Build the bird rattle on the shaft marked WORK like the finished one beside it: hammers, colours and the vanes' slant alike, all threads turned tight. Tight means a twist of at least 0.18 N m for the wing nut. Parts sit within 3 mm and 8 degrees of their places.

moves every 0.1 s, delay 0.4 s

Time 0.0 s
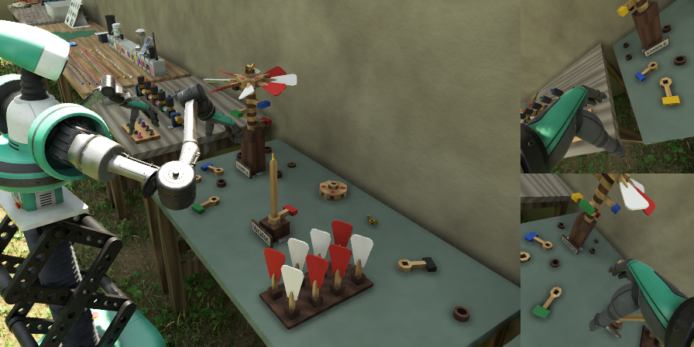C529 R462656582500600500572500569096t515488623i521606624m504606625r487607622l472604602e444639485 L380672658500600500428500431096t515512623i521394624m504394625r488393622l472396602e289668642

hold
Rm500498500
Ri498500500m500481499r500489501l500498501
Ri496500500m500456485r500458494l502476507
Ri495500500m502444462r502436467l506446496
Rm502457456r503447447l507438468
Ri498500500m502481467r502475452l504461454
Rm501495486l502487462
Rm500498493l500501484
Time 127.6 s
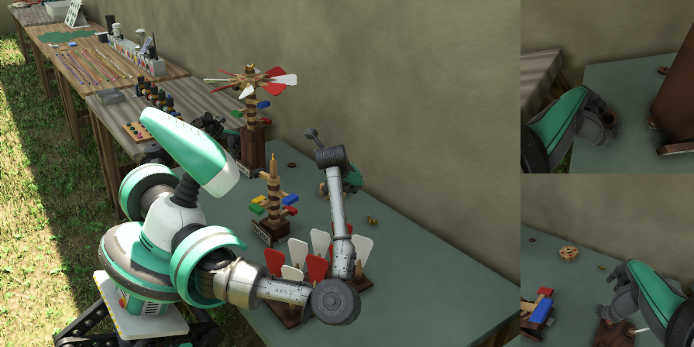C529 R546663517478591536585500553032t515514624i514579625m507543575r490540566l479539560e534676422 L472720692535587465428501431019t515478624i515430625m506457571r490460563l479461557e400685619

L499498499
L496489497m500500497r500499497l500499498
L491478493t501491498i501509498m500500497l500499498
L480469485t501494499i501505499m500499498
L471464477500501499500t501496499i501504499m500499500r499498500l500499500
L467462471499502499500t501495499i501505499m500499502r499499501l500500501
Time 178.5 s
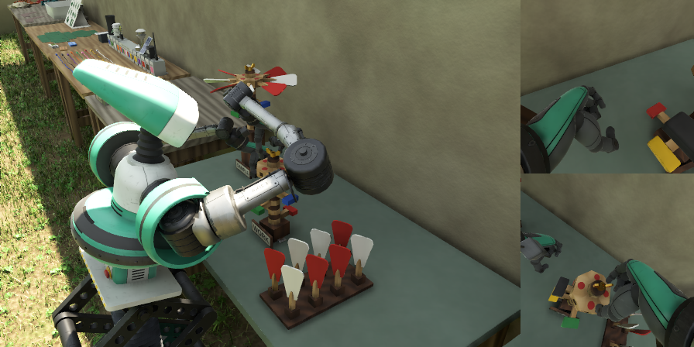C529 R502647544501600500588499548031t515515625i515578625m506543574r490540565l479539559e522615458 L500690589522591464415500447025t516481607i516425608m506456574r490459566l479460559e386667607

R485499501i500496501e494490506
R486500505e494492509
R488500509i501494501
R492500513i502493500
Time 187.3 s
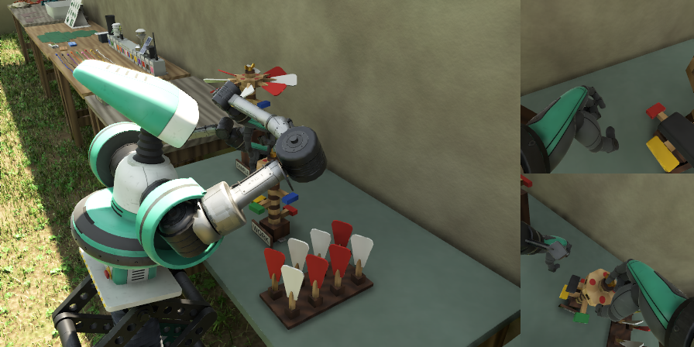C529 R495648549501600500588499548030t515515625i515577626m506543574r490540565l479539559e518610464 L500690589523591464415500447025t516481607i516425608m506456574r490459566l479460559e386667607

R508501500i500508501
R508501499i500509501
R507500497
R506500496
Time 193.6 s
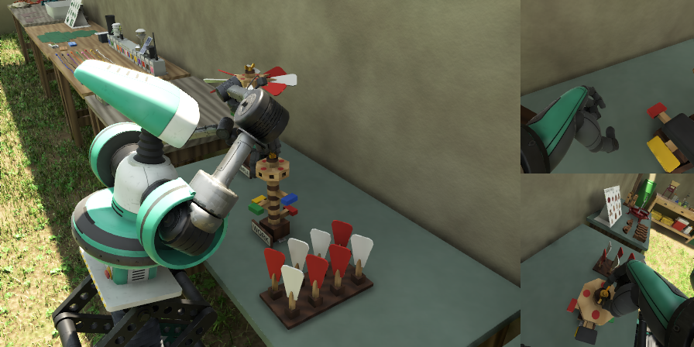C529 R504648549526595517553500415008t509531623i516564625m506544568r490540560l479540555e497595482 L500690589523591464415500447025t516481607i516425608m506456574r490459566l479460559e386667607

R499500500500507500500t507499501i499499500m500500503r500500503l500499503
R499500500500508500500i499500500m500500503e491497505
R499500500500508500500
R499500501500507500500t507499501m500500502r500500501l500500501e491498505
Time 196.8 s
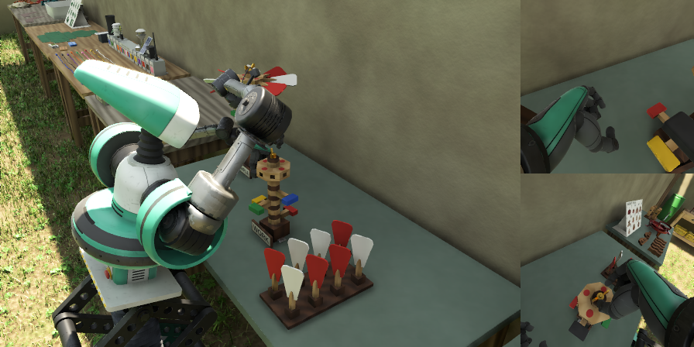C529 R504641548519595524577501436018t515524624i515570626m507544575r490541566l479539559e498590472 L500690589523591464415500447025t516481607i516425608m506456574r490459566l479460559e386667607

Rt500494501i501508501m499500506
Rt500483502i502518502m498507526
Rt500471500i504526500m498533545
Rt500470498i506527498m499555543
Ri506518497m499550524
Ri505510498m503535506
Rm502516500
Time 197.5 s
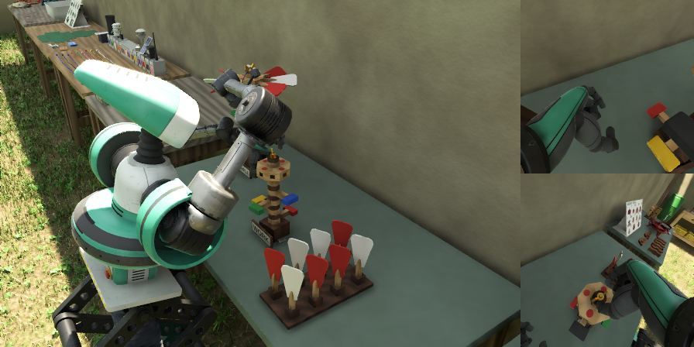C529 R504641549519595524577501436028t515518625i516578627m506543583r490541566l479539559e498590472 L500690589523591464415500447025t516481607i516425608m506456574r490459566l479460559e386667607

hold
R504498498500497501500t500503501i500495501m501494500
R515492493499491504500t500509501i500489501m500488500
R528489487497484507500t500511501i500486501
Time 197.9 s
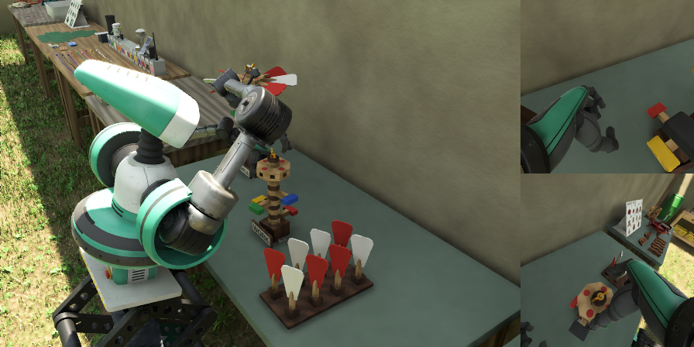C529 R504641549519595524577501436096t515489623i522603625m504599626r490541566l479539559e498590472 L500690589523591464415500447025t516481607i516425608m506456574r490459566l479460559e386667607

R542496477495477508500t500512501i500489500m500489500
R549507470494473506500t500511500i500489500m500489500e532516447
R548516465493471503500t500511500i500489500m500488500e528520446
R543521464491470500500t500510500i500489500m500488500e522522447
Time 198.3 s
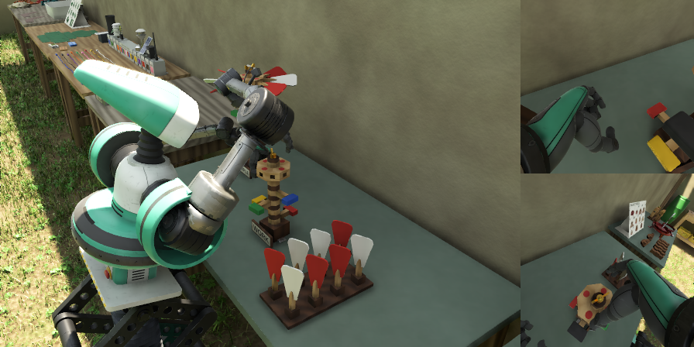C529 R506640548515596525580502441093t515491624i523600626m506599626r490541566l479539559e500590469 L500690589523591464415500447025t516481607i516425608m506456574r490459566l479460559e386667607

R537524466490469497500t500511500i500489500m500488500
R531526468490470495500t500510500i500488500m500487500
R526527470489470493500t500510500i500489500m500489500
R521527473489471491500t500510500i500494500m500494500
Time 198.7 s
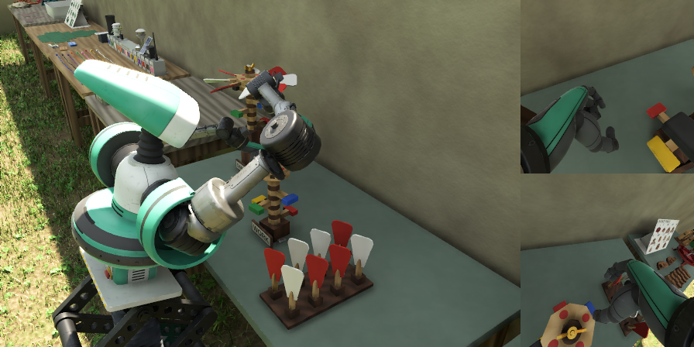C529 R526643533497599517598507479061t515507625i523583626m506584626r490541566l479539559e514599442 L500690589523591464415500447025t516481607i516425608m506456574r490459566l479460559e386667607

R516527476489472490500t501501499m500498499
R511527478488472489500t501505499i500496499m500496499r500500499l500500499e499518471
R506527482488472488500t500503500i500499500m500499500r500499500l500500501e497515475
R502527486488473487500t500503500i500498500m500499500l500500501
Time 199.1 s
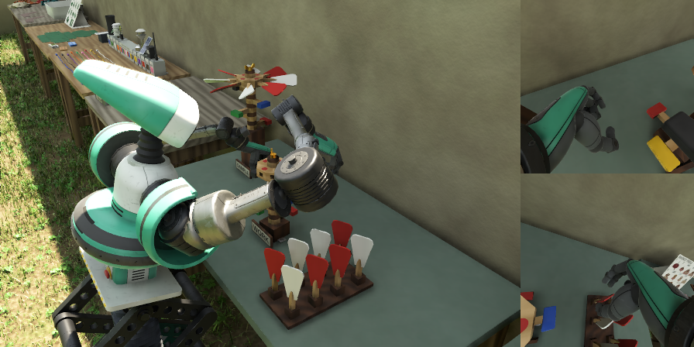C529 R539654519500600499597500523035t515519625i523569626m506569626r490541566l479539559e518610425 L500690589523591464415500447025t516481607i516425608m506456574r490459566l479460559e386667607

R499527490488474486500t500499500i500501500m500501500r500500501l500500501
R497526493489475486500t500501500
R498522496490479487500
R499517498493485490500t500502500
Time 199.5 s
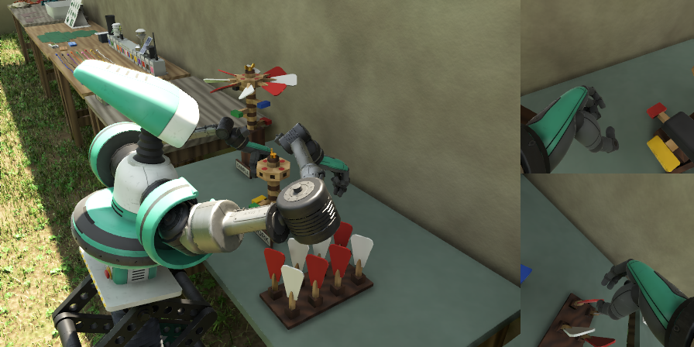C529 R544665510516598487582494557027t515524624i523566625m506566625r490540565l479539559e517615416 L500690589523591464415500447025t516481607i516425608m506456574r490459566l479460559e386667607

R499509499496492495500
R500502500499498499500
hold
hold
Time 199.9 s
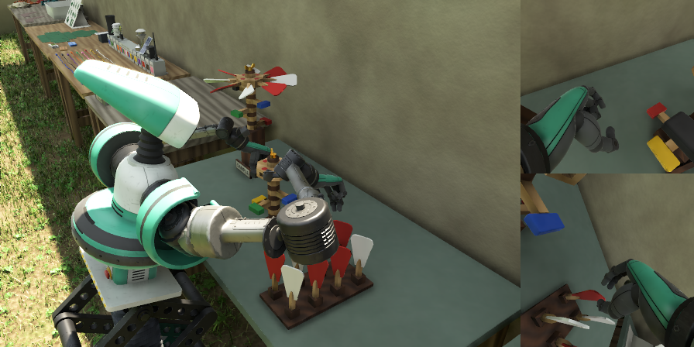C529 R544676507543588480553493585027t515525624i523567625m506567625r490540566l478539560e517622410 L500690589523591464415500447025t516481607i516425608m506456574r490459566l479460559e386667607

R505510499500499500500
R511519497
R513522496
R511519496
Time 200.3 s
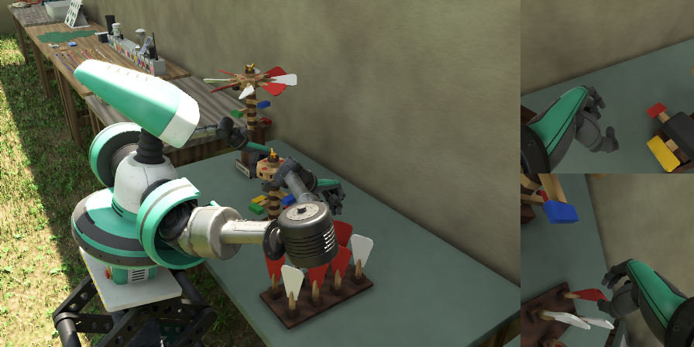C529 R544678507546587480549494587026t515526624i523567625m506567625r490540566l478539560e517622410 L500690589523591464415500447025t516481607i516425608m506456574r490459566l479460559e386667607

R506512497
hold
hold
Rt500502500i500498500m500498500
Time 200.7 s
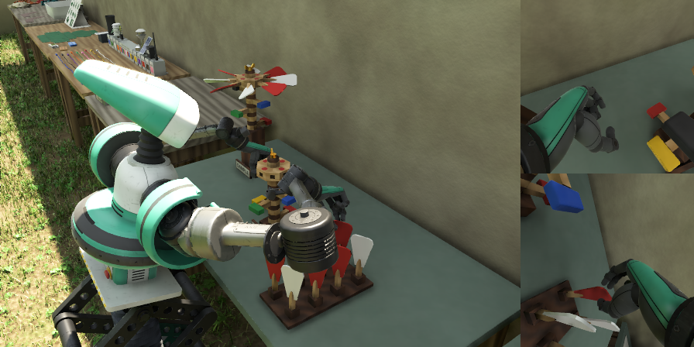C529 R549685505546587481548494588026t515526624i523567625m506567625r490540566l478539560e517626409 L500690589522591464415500447025t516481607i516425608m506456574r490459566l479460559e386667607

Rt500504500i500496500m500496500
Rt500504500i500496500m500496500
Rt500504500i500495500m500495500
Rt500504500i500495500m500495500
Ri500495500m500495500
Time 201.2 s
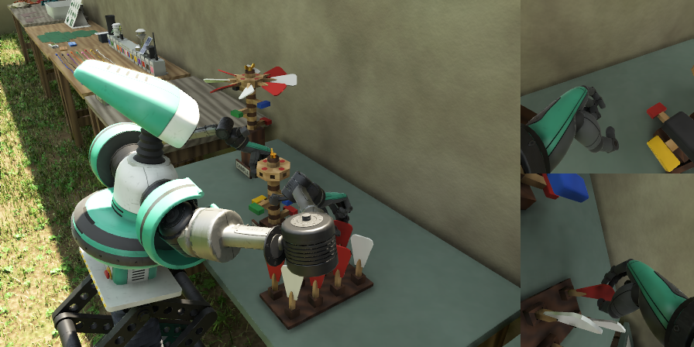C529 R550687505546587481548494588026t515526624i523567625m506567625r490540566l478539560e517627409 L500690589523591464415500447025t516481607i516425608m506456574r490459566l479460559e386667607

Rt500504500i500495500m500495500
Rt500504500i500495500m500495500
Ri500495500m500495500
Rt499504500i500495500m500495500
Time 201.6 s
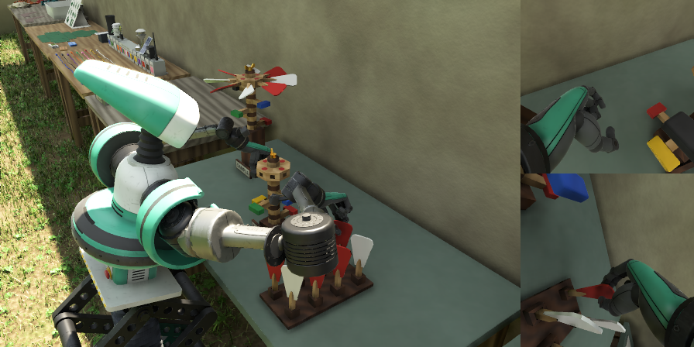C529 R550687505546587481548494588015t515531624i523561625m506561625r490540566l478539560e517627409 L500690589523591464415500447025t516481607i516425608m506456574r490459566l479460559e386667607

Rt499504500i500495500m500495500
Rt500502500
Rt501504499i499498499m500499499r500500499l501500499
Rt501510496i499496497m500497497r500500497l501500497
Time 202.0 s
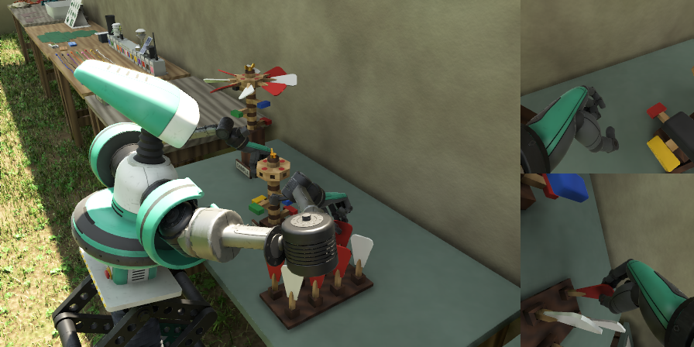C529 R550687505546587481548494588005t516535624i524555626m506555625r490540566l478539560e517627409 L500690589523591464415500447025t516481607i516425608m506456574r490459566l479460559e386667607

Rt502514495i498495497m499496497
Rm499495497r500500497
R500498500i498493498m499494497r500500497l501501497
R500495500
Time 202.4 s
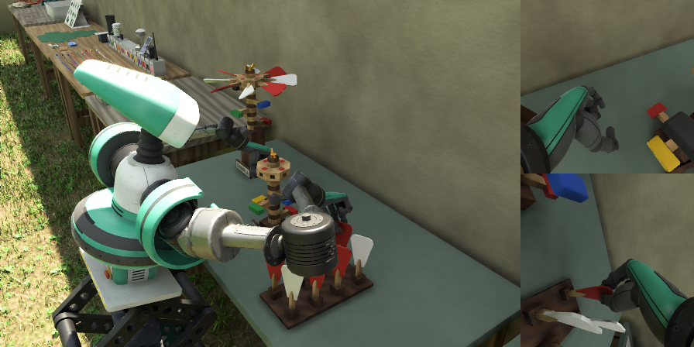C529 R550687505546587481548494588001t515536625i524552626m506552626r490540566l478539560e517627409 L500690589523591464415500447025t516481607i516425608m506456574r490459566l479460559e386667607

R500491500r500500497
R499488500r500500497l500500498
R499486500
R500484500t501512496r500501497l500500498
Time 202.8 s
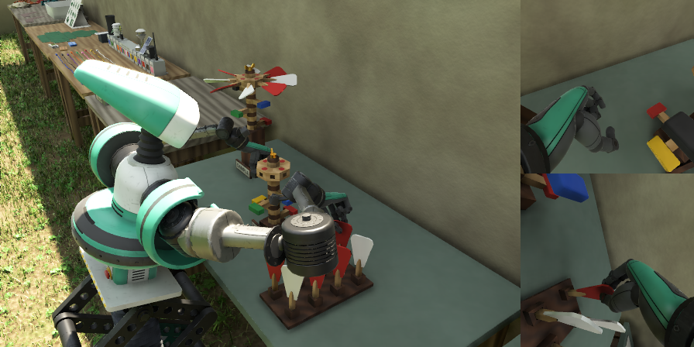C529 R550687505546587481548494588000t515538624i523553625m506553625r490540563l479539557e517627409 L500690589522591464415500447025t516481607i516425608m506456574r490459566l479460559e386667607

R500484500
R500490500
Rr500501498l500501499
hold
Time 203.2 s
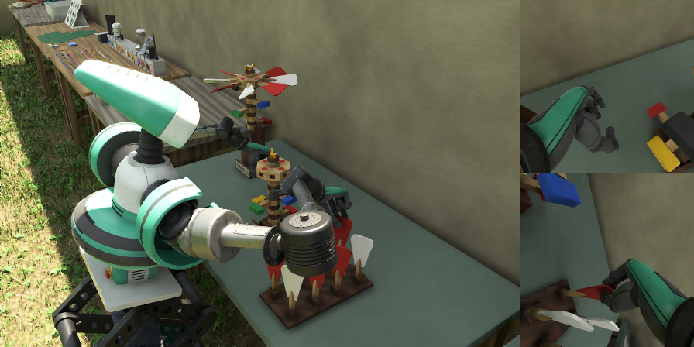C529 R549682505546587481548494588000t515538624i523552626m506552625r490540559l479540554e517626408 L500690589523591464415500447025t516481607i516425608m506456574r490459566l479460559e386667607

hold
R499492501501504509500r500502499l500501499
R499484502503509518500
R499482503505512524500
